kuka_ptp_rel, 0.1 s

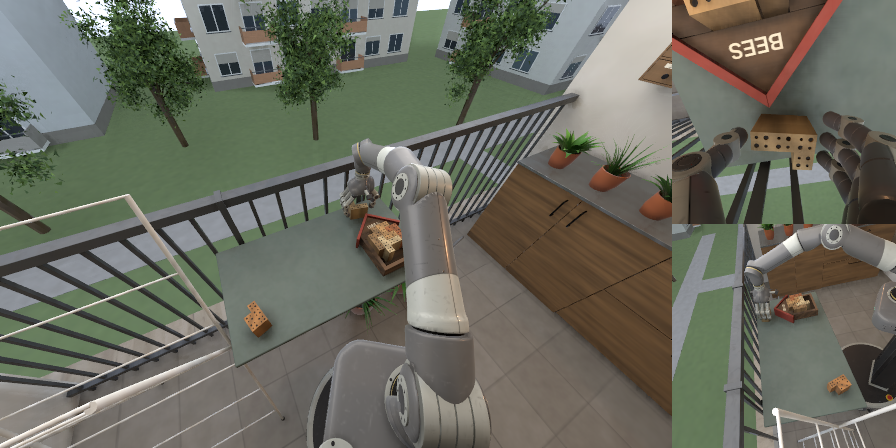R joints -5 61 19 57 -40 76 -110, 760 179 69, 0 0 -100, -37 93 0, 98, tips 0 -61 176, 30 59 178, 0 60 178, -30 59 178. Torso joints 780. Base. Camera 17 169 805, 64 10 -76, 16 -99 0

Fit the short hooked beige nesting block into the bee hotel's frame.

GRIP(94.0)
SET_thumb({thumb_x 0.0, thumb_y 6.2, thumb_z 0.1})
SET_middle({middle_x 0.0, middle_y -5.8, middle_z 0.0})
SET_ring({ring_x 0.0, ring_y -5.5, ring_z 0.0})
